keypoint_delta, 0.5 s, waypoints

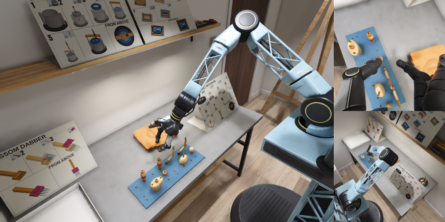R -81 719 738, -51 86 -11, -29 -5 96, 37, tips 0 -32 176, 30 125 157, 0 29 178, -30 125 157. Base. Camera 880, -3 57 82, 100 6 0

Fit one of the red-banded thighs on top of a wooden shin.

R496544461497497502497497493t500500500i500501500m500500500r500499500 B500500500
